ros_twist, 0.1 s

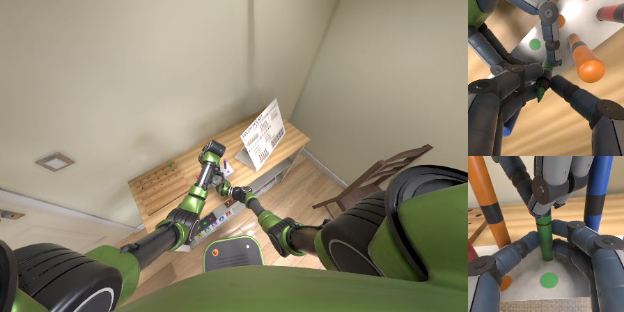R 543 48 66, 88 46 -11, 46 -89 0, 8, tips 0 -13 144, 12 11 146, -12 12 146. L 549 54 111, -4 -10 -99, 36 93 -11, 6, tips 0 12 144, 12 -11 146, -12 -9 145. Base. Camera 103 -11 939, 53 -8 -84, -15 -99 0

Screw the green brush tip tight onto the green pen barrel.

right_twist: {linear: {x: 0.000, y: 0.000, z: 0.000}, angular: {x: 0.00, y: 0.00, z: 0.00}}
right_gripper: {position: 0.000}
right_thumb: {thumb_x: 0.000, thumb_y: 0.000, thumb_z: 0.000}
right_index: {index_x: 0.000, index_y: 0.000, index_z: 0.000}
right_middle: {middle_x: 0.000, middle_y: 0.000, middle_z: 0.000}
left_twist: {linear: {x: 0.000, y: 0.000, z: 0.000}, angular: {x: 0.00, y: 0.00, z: 0.00}}
left_gripper: {position: 0.000}
left_thumb: {thumb_x: 0.000, thumb_y: -0.012, thumb_z: -0.001}
left_index: {index_x: 0.000, index_y: 0.000, index_z: 0.000}
left_middle: {middle_x: 0.000, middle_y: 0.000, middle_z: 0.000}
cmd_vel: {linear: {x: 0.000, y: 0.000}, angular: {z: 0.00}}
